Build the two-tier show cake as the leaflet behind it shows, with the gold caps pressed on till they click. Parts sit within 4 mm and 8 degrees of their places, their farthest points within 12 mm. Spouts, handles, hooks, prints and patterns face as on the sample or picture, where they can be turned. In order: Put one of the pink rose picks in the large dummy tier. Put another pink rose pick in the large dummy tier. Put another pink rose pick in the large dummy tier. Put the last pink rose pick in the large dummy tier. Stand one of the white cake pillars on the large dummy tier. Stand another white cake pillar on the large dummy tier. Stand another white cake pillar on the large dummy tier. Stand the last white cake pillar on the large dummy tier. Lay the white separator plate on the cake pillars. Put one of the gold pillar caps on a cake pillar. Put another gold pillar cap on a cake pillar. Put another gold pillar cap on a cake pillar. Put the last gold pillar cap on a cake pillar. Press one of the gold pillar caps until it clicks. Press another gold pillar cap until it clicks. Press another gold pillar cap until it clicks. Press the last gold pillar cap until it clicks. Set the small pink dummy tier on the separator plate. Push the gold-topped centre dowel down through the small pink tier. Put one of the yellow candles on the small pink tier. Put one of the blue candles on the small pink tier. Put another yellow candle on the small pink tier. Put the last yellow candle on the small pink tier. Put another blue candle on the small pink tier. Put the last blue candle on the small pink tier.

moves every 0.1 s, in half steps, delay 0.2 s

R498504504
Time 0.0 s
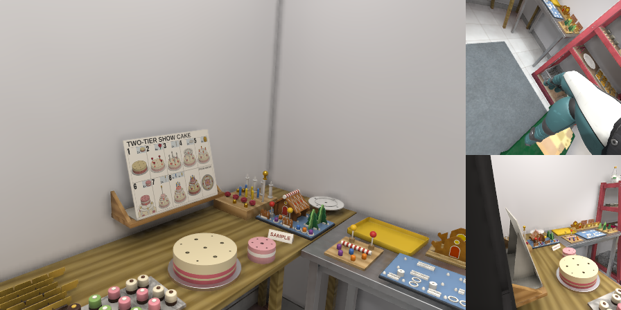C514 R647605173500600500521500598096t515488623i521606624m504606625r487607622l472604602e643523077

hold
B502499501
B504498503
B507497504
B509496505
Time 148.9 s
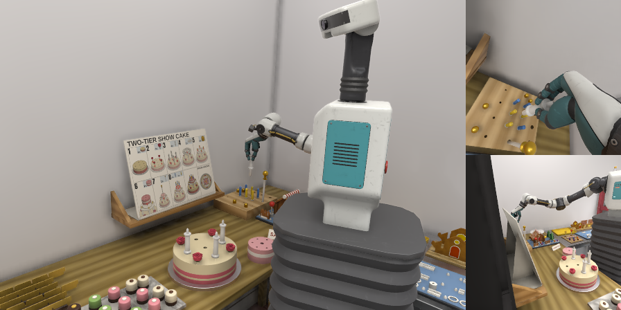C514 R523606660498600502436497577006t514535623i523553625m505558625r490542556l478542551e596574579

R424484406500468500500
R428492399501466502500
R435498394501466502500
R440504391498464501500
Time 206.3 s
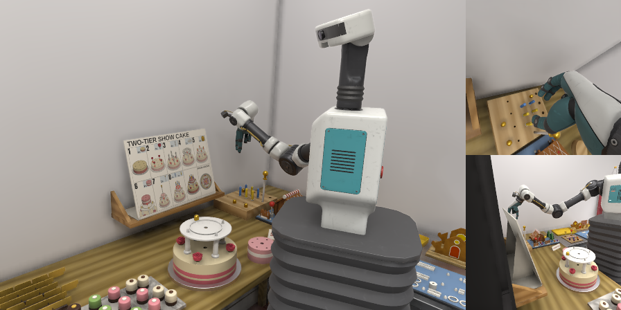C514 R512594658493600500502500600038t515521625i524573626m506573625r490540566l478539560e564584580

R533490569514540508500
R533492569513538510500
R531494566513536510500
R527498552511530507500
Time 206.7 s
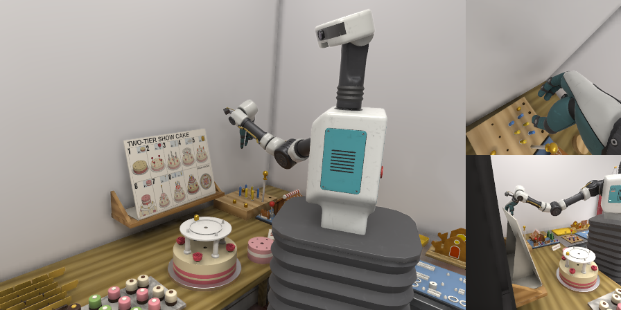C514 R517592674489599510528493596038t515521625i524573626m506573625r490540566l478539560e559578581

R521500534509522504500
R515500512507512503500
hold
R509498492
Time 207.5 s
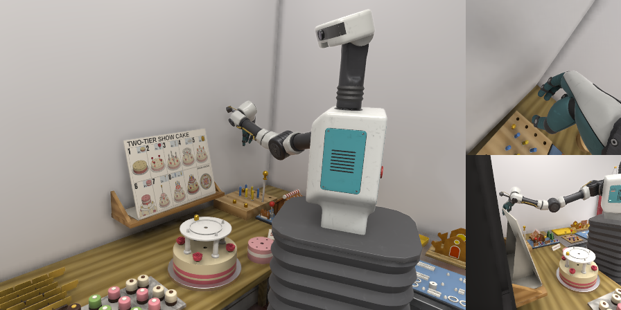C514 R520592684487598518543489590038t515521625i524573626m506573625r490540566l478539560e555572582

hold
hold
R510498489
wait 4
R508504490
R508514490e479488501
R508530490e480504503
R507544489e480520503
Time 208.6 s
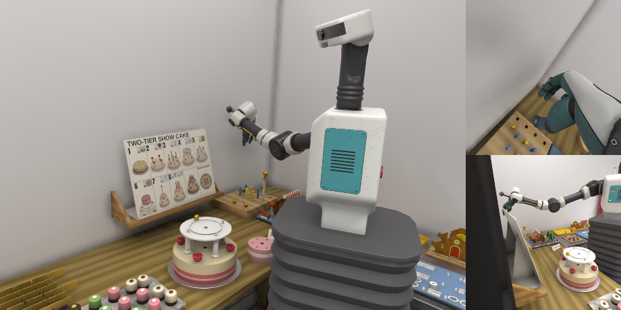C514 R520592684487598518543489590038t515521625i524573626m506573625r490540566l478539560e555572582

R506552491e482526502
R506550491e480526503
R508548490e482528504
R508540490e482526504
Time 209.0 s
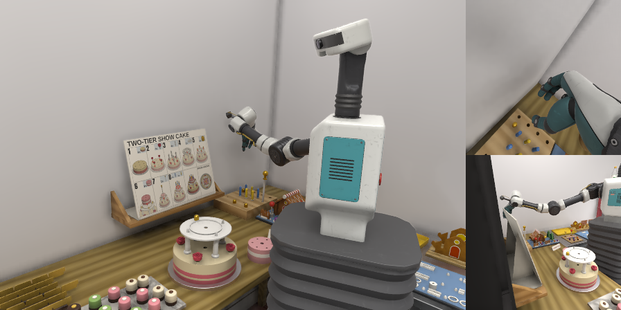C514 R520601684487598518543489590038t515521625i524573626m506573625r490540566l478539560e555581582

R509540492500502500500e482526504
R506544491e480528505
R506548491e482534504
R506548491e484536505
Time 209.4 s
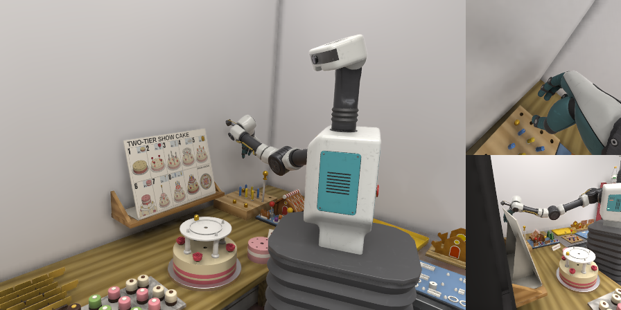C514 R520609684487598518543489590038t515521625i524573626m506573625r490540566l478539560e555589582

R507548493e484536505
R506546491e484536505
R506546491e484538505
R506546491e485538507
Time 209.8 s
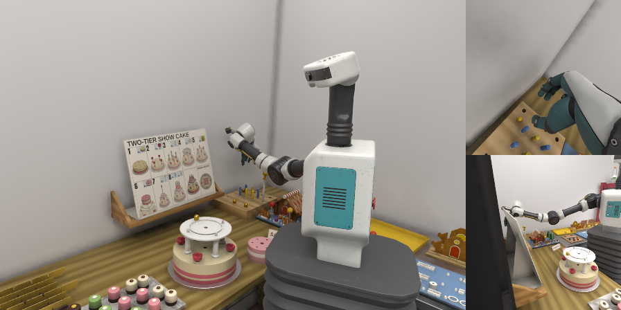C514 R520618684488598518543489590038t515521625i524573626m506573625r490540566l478539560e555599583

R507546493500500500500e485538507
R506544494e485538507
R506544494e485540507
R505544492e485542507
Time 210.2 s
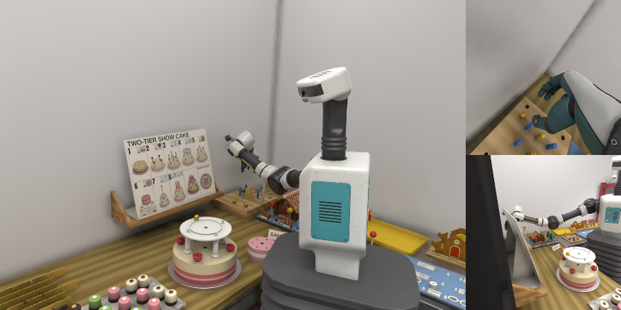C514 R520628684488598518543489590038t515521625i524573626m506573625r490540566l478539560e556610584

R506542491e486542508
R507534493e486540508
R506522494501500502500e485530509
R506508494
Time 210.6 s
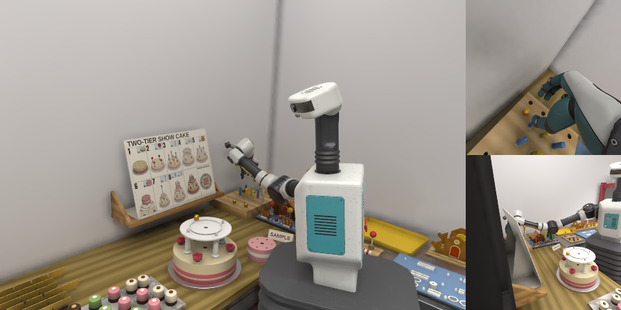C514 R520636683488598518543489590038t515521625i524573626m506573625r490540566l478539560e557621586

hold
hold
hold
hold
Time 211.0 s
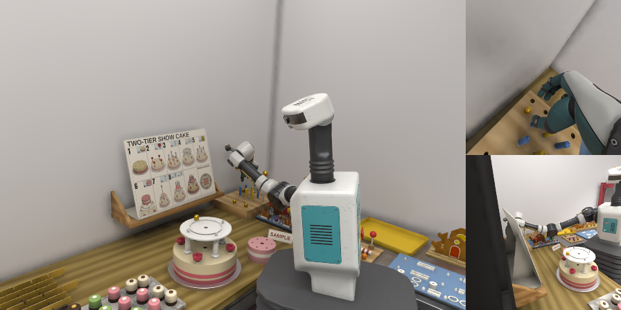C514 R520638684487597518543489590038t515521625i524573626m506573625r490540566l478539560e557626587

hold
R503514505
R502528515
R503544517
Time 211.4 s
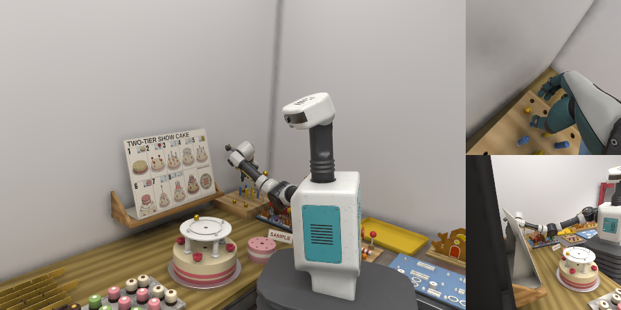C514 R520639684487598518543489590038t515521625i524573626m506573625r490540566l478539560e557626587

R504550510
R506550501
R507544496
R507526493
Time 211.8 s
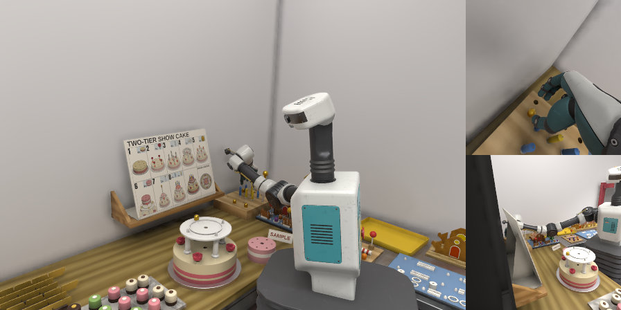C514 R519647688487598518543489590038t515521625i524573626m506573625r490540566l478539560e555626586

hold
R506500491
hold
hold
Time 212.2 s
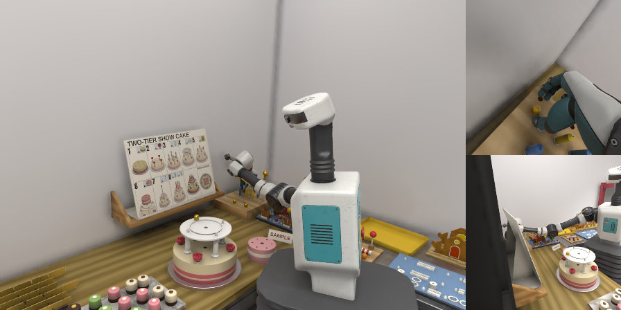C514 R520652688487598518543489590038t515521625i524573626m506573625r490540566l478539560e555627586

R507514493t500507500i500494500m500495500
R507526493
R506532491i500494500m500495500
R506522491t500506500i500493500m500495500
R506512491t500505500i500493500m500495500
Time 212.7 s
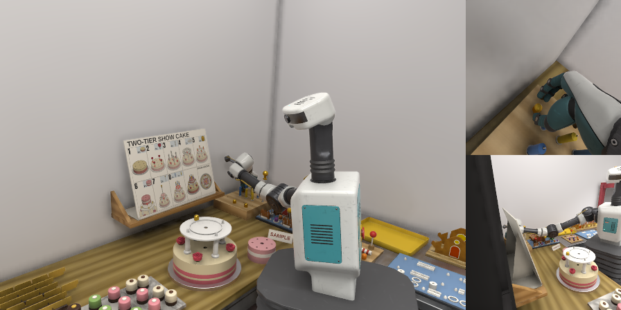C514 R520655688487598518543489590027t515526625i524568626m506569625r490540566l478539560e556628585

Rt500505500i500493500m500495500
Rt500506500i500493500m500495500
Rt500506500i500493500m500495500
Rt500506499i500493499m500495500
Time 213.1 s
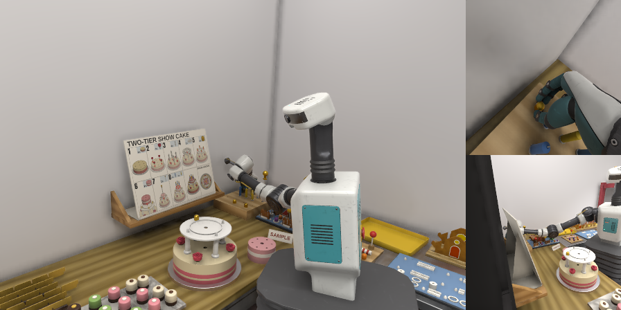C514 R519657688487598518543489590015t515532625i524560626m506563625r490540566l478539560e556629585

Rt500501499i499498499m500495500
Rt500506498i499495498m500499499
Rt500511497i498494498m500498498r500500499l501500499
Rt501516496i498492498m500496498r500500497l501500497
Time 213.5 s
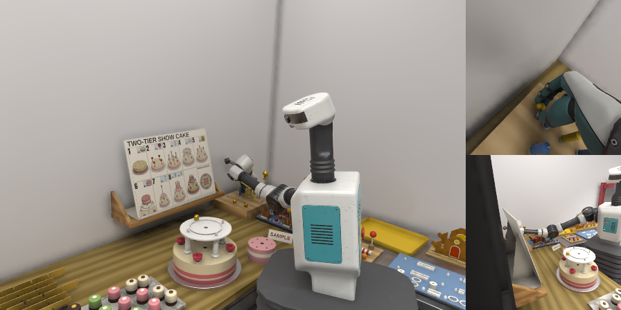C514 R519657688487598518543489590011t515532625i524557626m506559626r490540566l478539560e556629585

R508492490m499495498
R506474491i498492497r500500497
R506452491m499494497r500500497l501501497
R507432489t502511496
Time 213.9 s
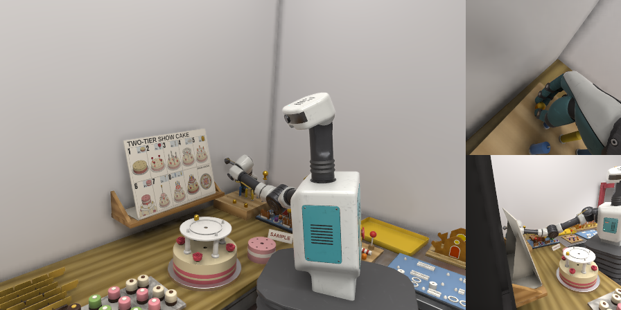C514 R520656688487598518543489590009t514535625i524557626m506560625r490540563l479539557e556629585

R508430483t502510497i499494498m500495498r500500497
R509440473r500500497l500500498
R508462471m500496499l500500498
Rr500501498
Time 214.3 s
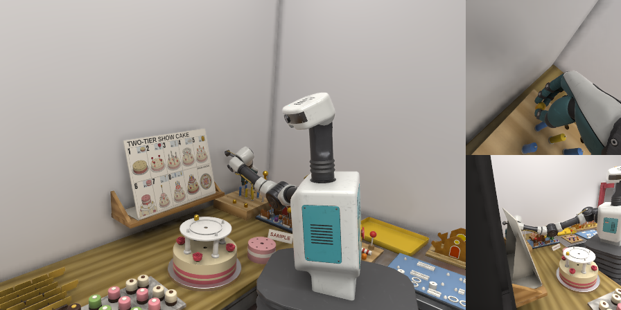C514 R520645687487598518543489590009t514534625i524556626m506560625r490540560l479540554e556626586

hold
Rl500501499
Rr499501499
hold
hold
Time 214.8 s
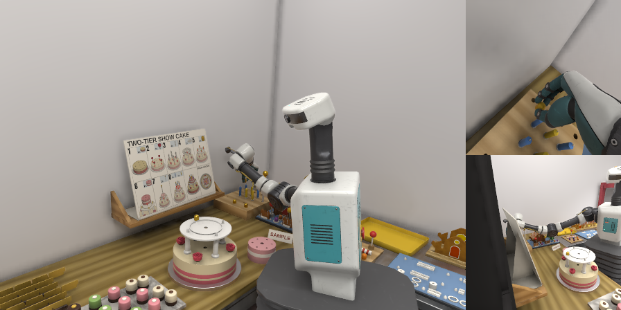C514 R520642684487598518543489590009t514534625i524556626m506560625r490541557l479541552e557627587

R506498494r500502499l500501499
R504498495
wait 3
R506498494
R507492493
R507480493e480468498
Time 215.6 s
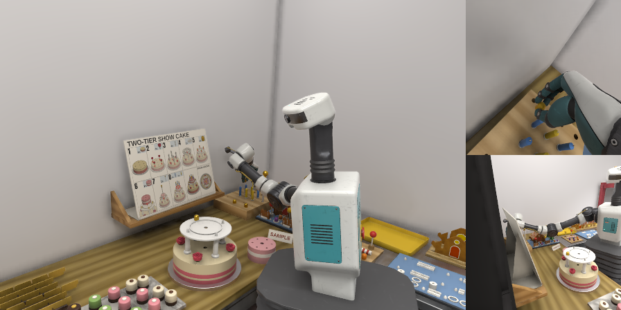C514 R520642685487598518543489590009t514534625i524556626m506560625r490543556l478542551e557626587

R507466493e481452495
R506454494501502502500e477434493
R506448491e477430493
R506446491e475426494
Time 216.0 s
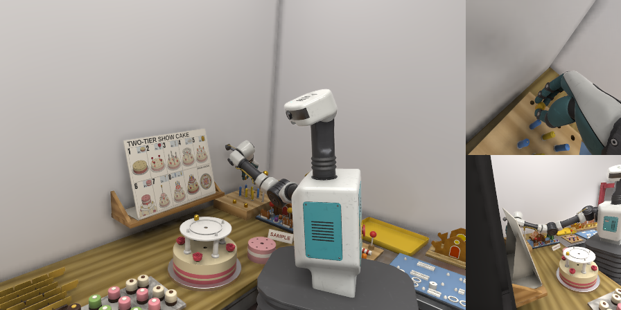C514 R520637685487597518543489590009t514534625i524556626m506560625r490543556l478542551e557623587

R507446493e477424493
R506452494e477426493
R505456492e480430494
R505460492e480432494
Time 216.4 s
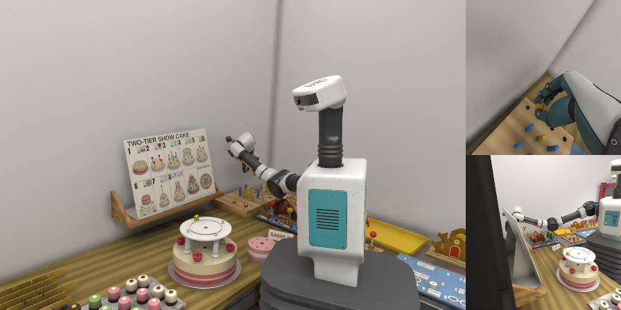C514 R520626685487597518543489589009t514534625i524556626m506560625r490543556l478542551e555610585

R506460491e482432494
R506458491e482430494
R508458490e482430494
R506458491t503510498i498493498m500495498e481428495
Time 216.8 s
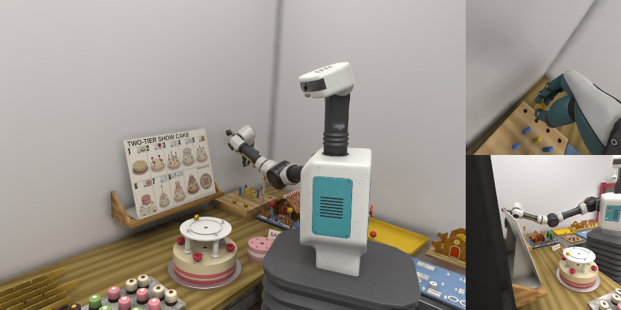C514 R520618685487597518543489590009t514534625i524556626m506560625r490543556l478542551e555601584

R506458491e481428495
R506458491e481428495
R506458491e482428497
R508460490e482428497
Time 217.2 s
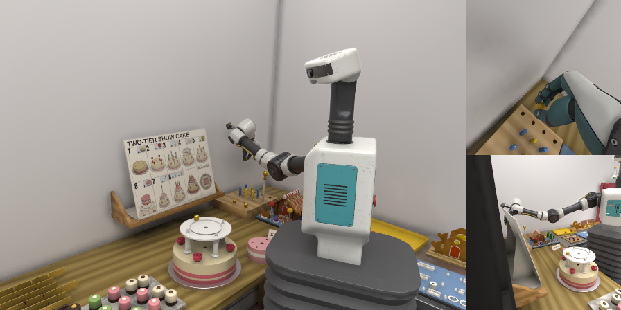C514 R520610685487597518543489590009t515533625i524556626m506559625r490543556l478542551e554592583

R508458490e482426497
R508458490e482426497
R508458490e482426497
R508460490e482426497
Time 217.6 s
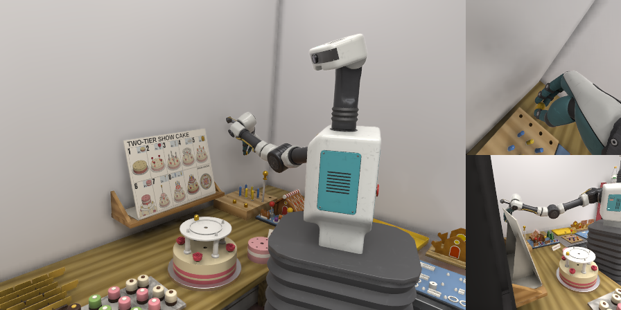C514 R520603685487597518543489590009t515533625i524556626m506559625r490543556l478542551e554585583

R508456490e483424499
R509458488e483424499
R509458488e483424499
R509462488e483424499
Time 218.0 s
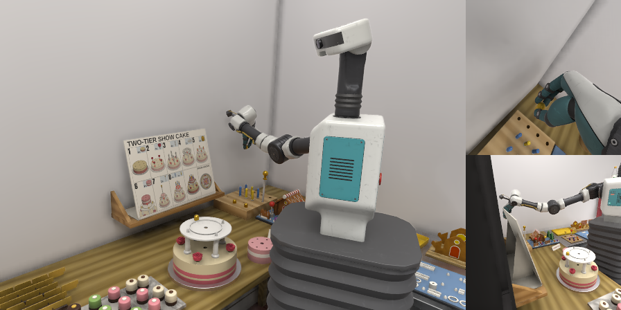C514 R520595685487597518543489590009t515533625i524556626m506559625r490543556l478542551e554573582

R510472489t501511497i499494498e483432499
R509484488
hold
hold
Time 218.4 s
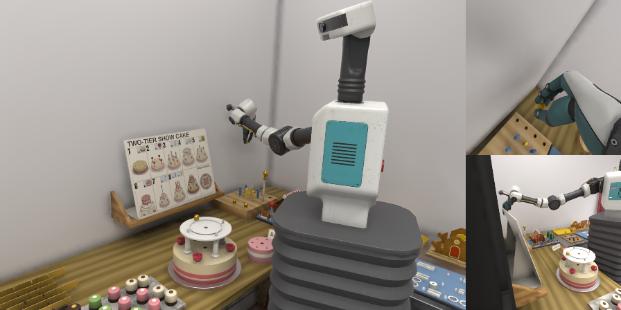C514 R520589685487598518543489589009t515533625i524556626m506559625r490543556l478542551e555566581

R508496490
hold
hold
R507498477499492498500
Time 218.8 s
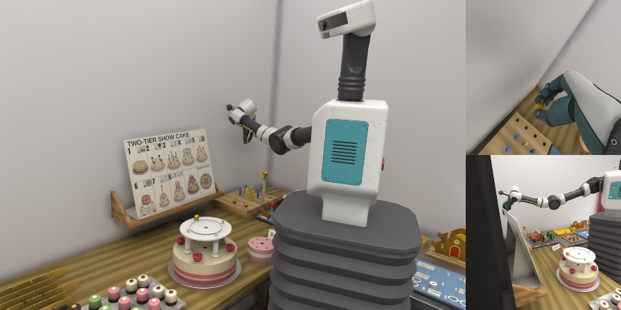C514 R520589685487598518543489590009t515534625i525556626m506559625r490543556l478542551e554566581

R503500463496484498500
R499502444493474497500
R494502433492468498500
R489506425491462496500
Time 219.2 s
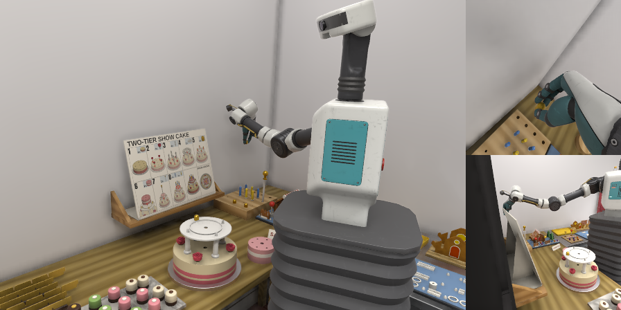C514 R519590681487598516537490592009t515534625i525556626m506559625r490543556l478542551e557569581

R487508421489460497500t502513496i498493497
R485510422490458495500t502514495i498492497m500495497
R486510424491458496500
R486510424491458496500m500494497
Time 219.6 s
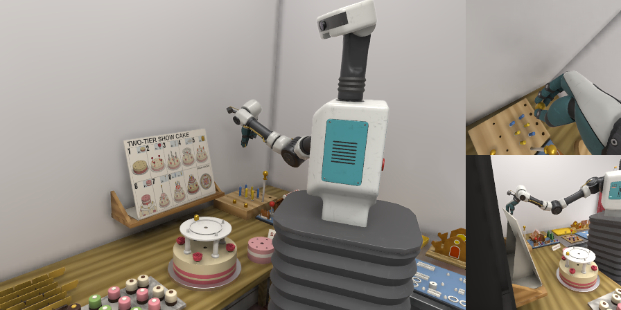C514 R516592666487599505510496599009t515534625i524556626m506559625r490543556l478542551e570579581

R486510424491460496500
R486512424491460496500
R486512424491460496500
R488512423492458498500
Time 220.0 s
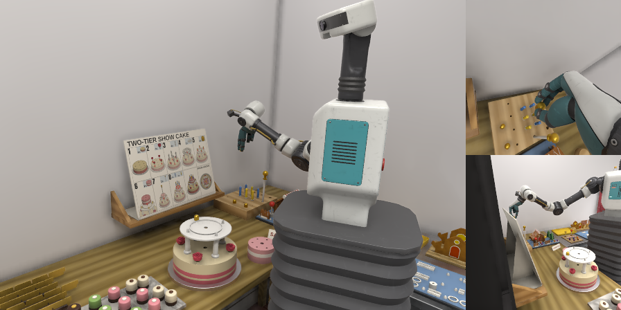C514 R513594654490599498486501599008t515534625i525556626m506559625r490543556l478542551e578582581

R491512424493458497500
R491512424493458497500
R491512424493458497500
R492512423494460499500
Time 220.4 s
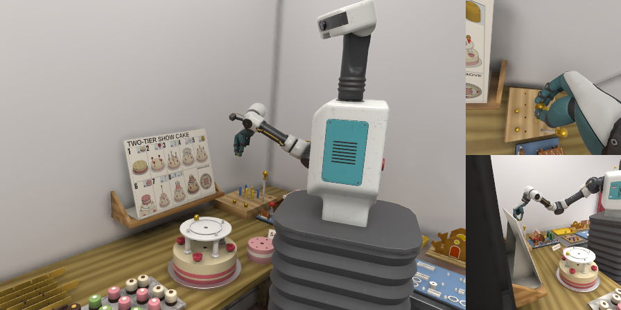C514 R510597638495599491457506590008t515534625i525556626m506559625r490543556l478542551e589582582

R495514423494460499500t502512497m500495498
R495514423494458499500t502513496m500494498
R495514423494458499500
R495512423496458500500
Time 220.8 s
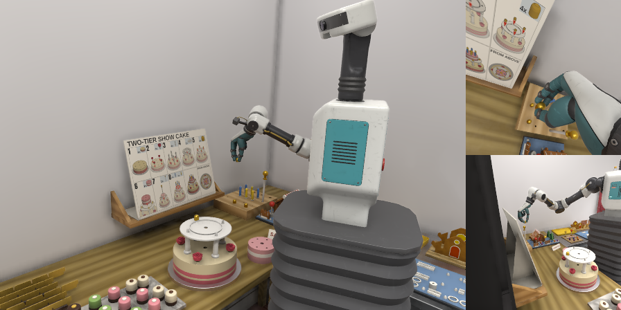C514 R508600624499599486435510575009t515534625i525556626m506559625r490543556l478542551e596580583

R497514422496458500500t502512497m500495498
R498514421496458500500t502513496
R500514420496460500500
R500514420497460502500t502513496
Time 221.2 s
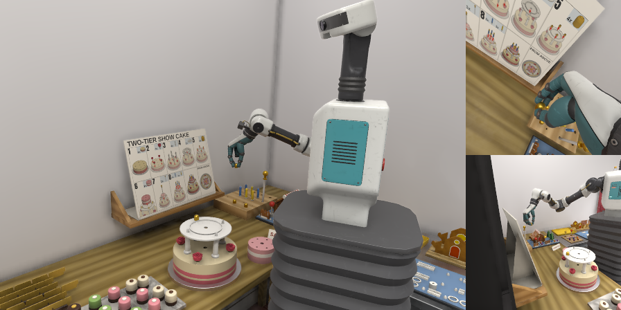C514 R507603610504599484417512554009t515534625i525556626m506559625r490543556l478542551e601578583

R501514422497458502500t502510497i498494498m500496498
R501514422497458502500
R501514422497458502500t502511497i498493498
R503516421498458504500t502511497
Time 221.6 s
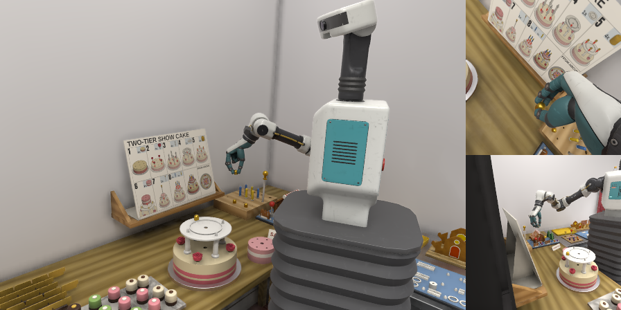C514 R507605597507598484406512533009t515534625i524556626m506559625r490543556l478542551e604578583

R505516420498458504500
R506514421499460506500
R506514419499460506500
R507514420497460507500
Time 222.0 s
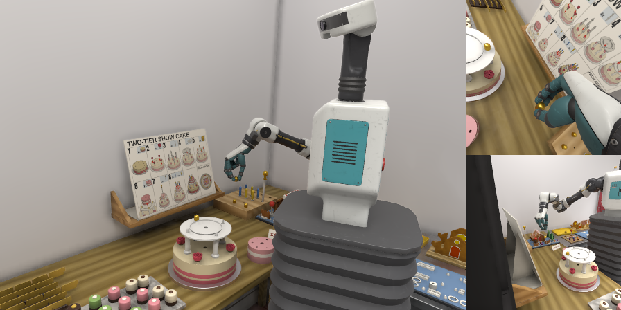C514 R507608581510598485401510502009t515534625i524556626m506560625r490543556l478542551e604583580

R507516420497458507500
R508516422497458507500
R510516421497458507500
R510516421498460508500
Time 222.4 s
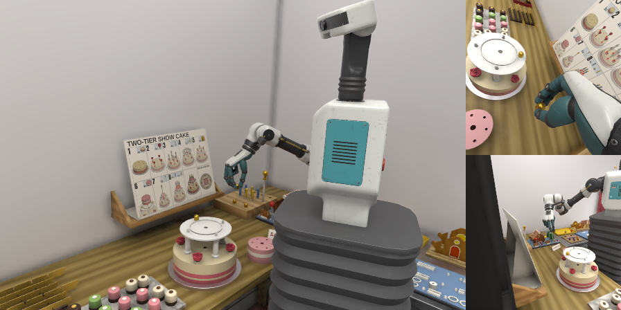C514 R509611567509599486403505476009t515534625i524556626m506560625r490543556l478542551e603589575

R510514421498460508500
R509516419499460510500
R509516419497460511500
R507516420497460511500
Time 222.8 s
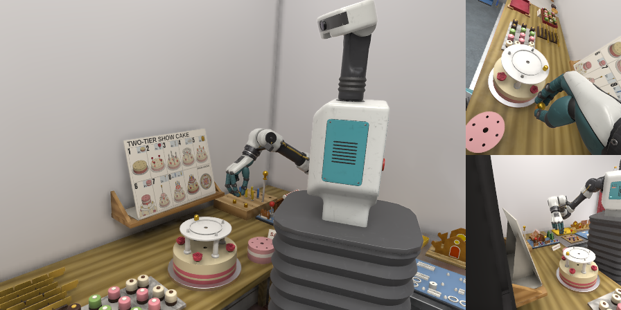C514 R511614553507599487413500451009t515534625i524556626m506559625r490543556l478542551e601599567

R505514424496462509500
R501512436498468508500
R498510452499478506500
R501506471499488503500
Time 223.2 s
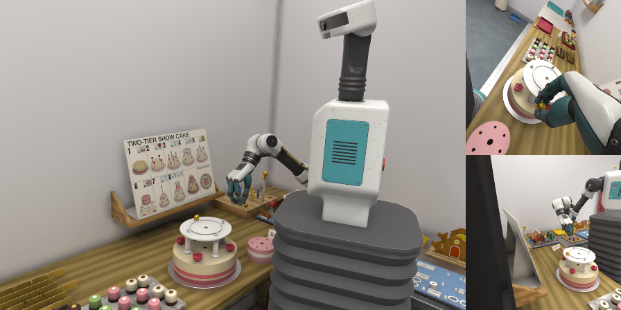C514 R512616541504599486426494434009t515534625i524556626m506559625r490543556l478542551e597607557

hold
R501502494500498500500
hold
hold
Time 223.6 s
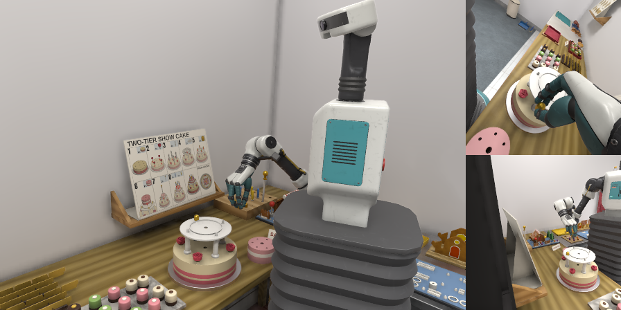C514 R512617537503599486431492428009t515534625i524556626m506559625r490543556l478542551e593612550

B501505505
B503517518
B505533535
R491500482 B507543547
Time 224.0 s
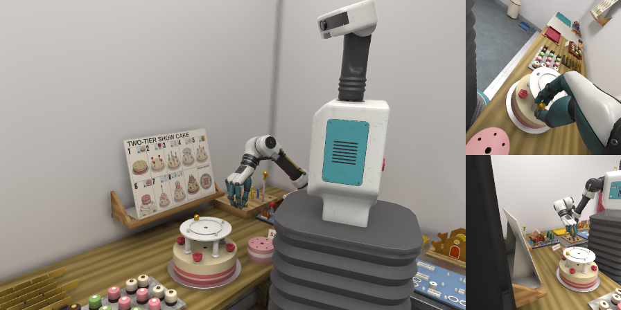C514 R511617536503599486432491427009t515534625i524556626m506559625r490543556l478542551e593612550

B507543548
R488502477 B506533537
R499506494 B504517519
hold
